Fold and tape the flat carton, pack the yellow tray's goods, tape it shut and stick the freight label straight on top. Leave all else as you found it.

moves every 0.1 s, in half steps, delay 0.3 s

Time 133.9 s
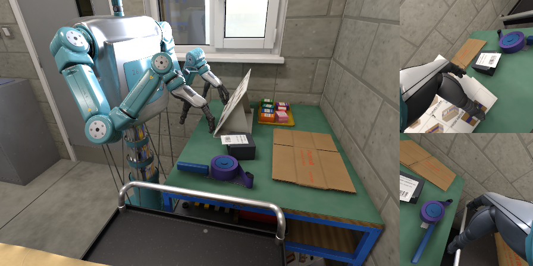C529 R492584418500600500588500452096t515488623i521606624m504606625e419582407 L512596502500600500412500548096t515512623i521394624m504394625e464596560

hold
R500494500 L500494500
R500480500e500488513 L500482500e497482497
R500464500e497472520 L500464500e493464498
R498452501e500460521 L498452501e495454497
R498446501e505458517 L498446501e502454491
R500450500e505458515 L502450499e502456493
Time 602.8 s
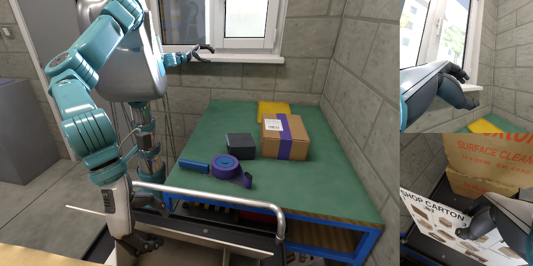C529 R475591322558576530476550417035t515521624i521572625m504572625e416532391 L511555567593533484466562429055t515488625i521418626m504418625e388570570

Rt500504500i500495500m500495500
Rt500505500i500495500m500495500
Rt500505500i500495500m500495500
Rt500505500i500495500m500495500
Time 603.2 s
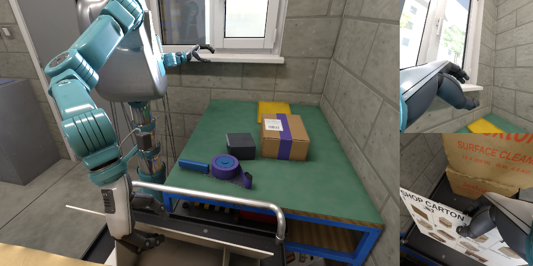C529 R475591322558576530476550417024t515526624i521566625m504566625e416532391 L511555567593533484466562429055t515488625i521418626m504418625e388570570

Rt500505500i500495500m500495500
Rt500505500i500494500m500495500
Rt499505500i500499500m500495500
Rt499505500m500494500
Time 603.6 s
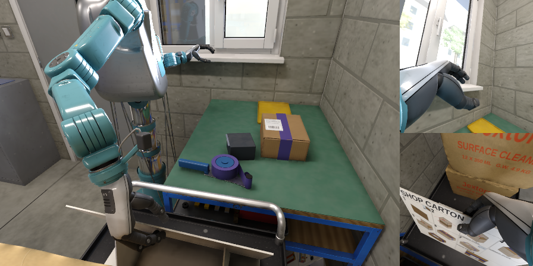C529 R475591322558576530476550417013t516532625i521560626m504560625e416532391 L511555567593533484466562429055t515488625i521418626m504418625e388570570

Rt500505500m500497500
Rt500505500m500500499
Rt501513495i499490497m500494497
Rt503526487i499481492m500489494
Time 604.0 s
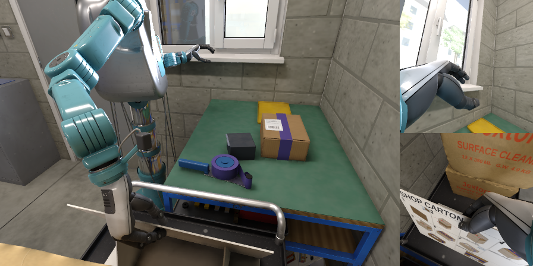C529 R475591322558576530476550417003t515538625i521557626m504555626e416532391 L511555567593533484466562429055t515488625i521418626m504418625e388570570

Rt505535480i498476488m501484492
Rt505534480
hold
Rt506535480
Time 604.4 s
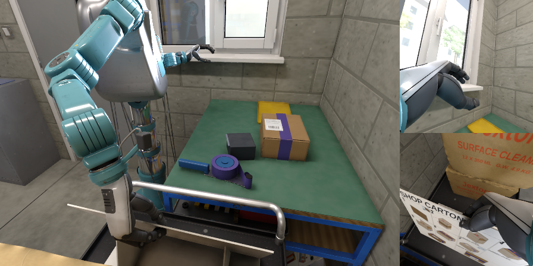C529 R475591322558576530476550417000t515541624i522554625m504554626e416532391 L511555567593533484466562429055t515488625i521418626m504418625e388570570

hold
R500498500
R500494500502500499500
R500488500506500500500
R499476498512500497500
R499466498516500496500t505535481m504485492
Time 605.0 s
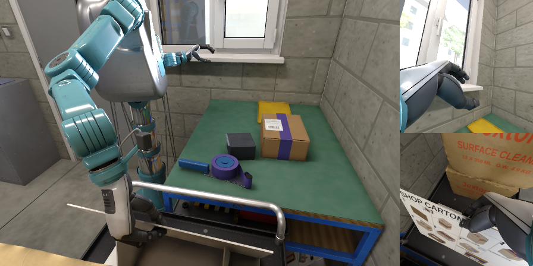C529 R475591322558576530476550417000t514541624i522553625m501553625e416532391 L511555567593533484466562429055t515488625i521418626m504418625e388570570

R499454498514500497500
R500440500509500496500
R500430500506500498500
R500424500e496484495
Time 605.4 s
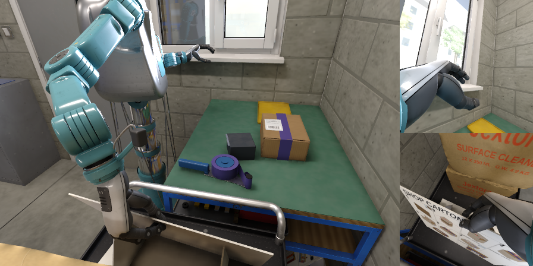C529 R475587322559573535477556421000t515541624i522553625m502553625e418530390 L511555567593533484466562429055t515488625i521418626m504418625e388570570

R500422500e503494497
R500424500e508498499
R500426500e509488494
R501432502e509486494
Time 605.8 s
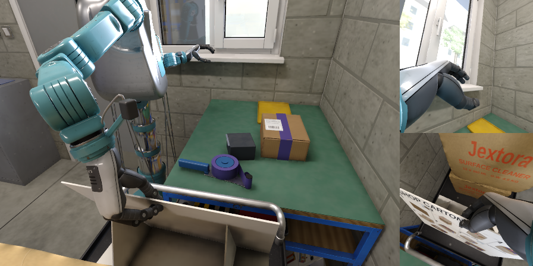C529 R475573322560571538478560423000t515541624i522552624m505554626e417525388 L511555567593533484466562429055t515488625i521418626m504418625e388570570

R501450502e512492493
R501468502e509496496
R500484500e506496498
Re504498499
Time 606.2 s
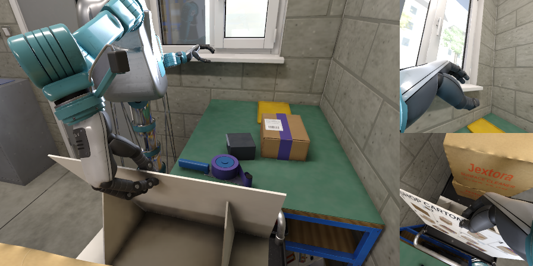C529 R475558322560571538478560423000t515541624i522552624m505554626e418523387 L511555567593533484466562429055t515488625i521418626m504418625e388570570

hold
hold
R504500509504498499500t506536480
R510500520506496500500
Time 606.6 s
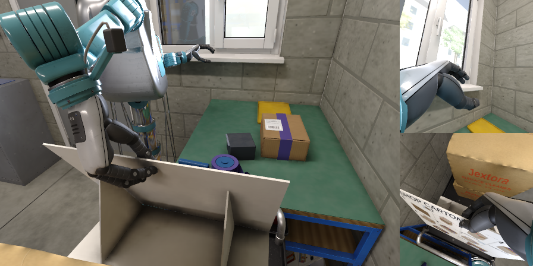C529 R475554322560571538478560423000t515541624i522552624m505554626e419523387 L511555567593533484466562429055t515488625i521418626m504418625e388570570

R520502533511494500500
R526504543513492499500
R519502531510494498500
R507500512
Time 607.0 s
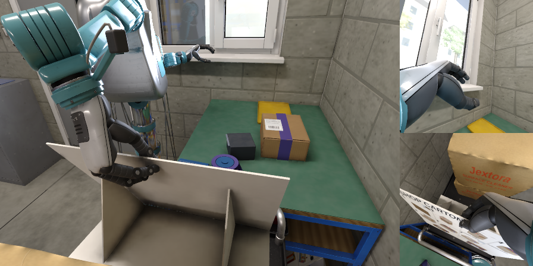C529 R476554324559570540479562424000t515541624i522552624m505554626e419524387 L511555567593533484466562429055t515488625i521418626m504418625e388571570

hold
hold
R518502534511492500500
R538506569521486498500
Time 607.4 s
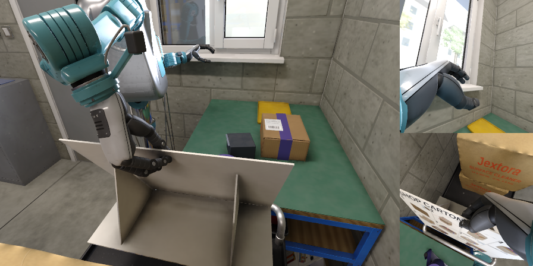C529 R480554330558567546482566427000t515541624i522552624m505554626e420525387 L511555567593533484466562429055t515488625i521418626m504418625e388571570

R551508583525484497500
R550508581525482497500
R548508582523482499500
R549506584523482499500
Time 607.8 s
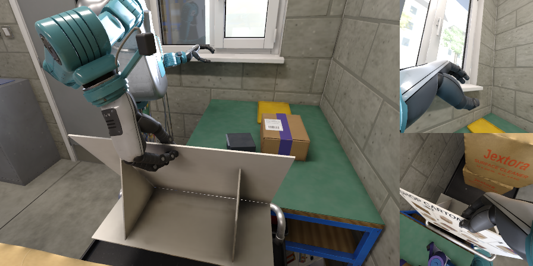C529 R484555337556563554486571431000t515540624i522552624m505554626e420526387 L511555567593533484466562429055t515488625i521418626m504418625e388571570

R549504584525482497500e513502499
R549502584525482497500
R545498585523480497500
R545496585520480496500i498481490m500484491
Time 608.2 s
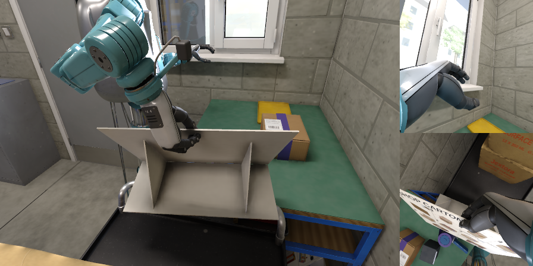C529 R494557356549553569495581442000t515540624i522552624m505554626e423529388 L511555567593533485466562429055t515488625i521418626m504418625e388571570

R545494585519480494500
R543492586519480494500
R542488589519478494500
R542486589517478495500
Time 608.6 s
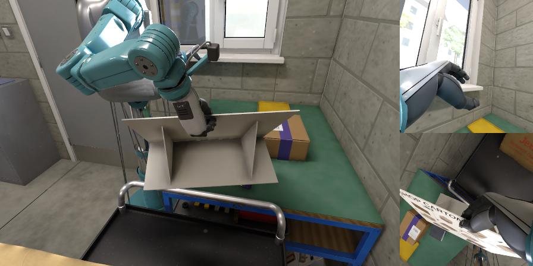C529 R504557374539541583503589454000t515540624i521552624m505554626e426530388 L511555567593533485466562429055t515488625i521418626m504418625e388570570

R544486588517478495500
R544488588517478495500
R544488588517478495500
R542488589517480495500
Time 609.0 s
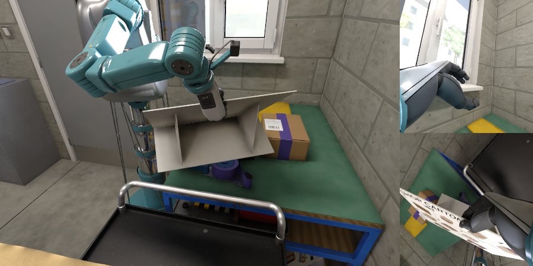C529 R512554393526529592513593467000t514540624i520552624m504554626e431532388 L511555567593533485466562429055t515488625i521418626m504418625e388570570

R542488589515480494500
R542488589515480494500
R544488588512480493500
R545490590510480494500
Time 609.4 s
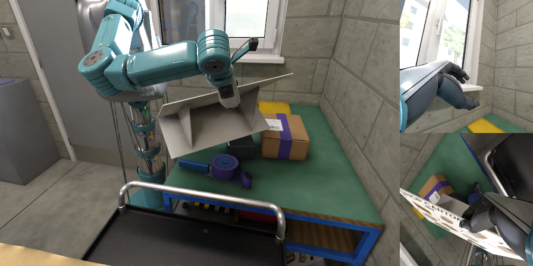C529 R521552412512518598520596480000t514540624i520552624m504554626e439531388 L511555567593533485466562429055t515488625i521418626m504418625e388570570

R545492590508480493500
R545494590505482491500
R543494591503482492500
R544494592503482492500
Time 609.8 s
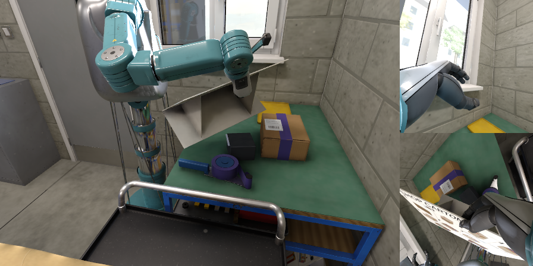C529 R529550431497511599527596490000t514540624i520552624m504554626e450529389 L511555567593533485466562429055t515488625i521418626m504418625e388570570

R546496592503482492500
R544496592501482491500
R542496593499482492500
R541496591499482492500i499482491m501483491
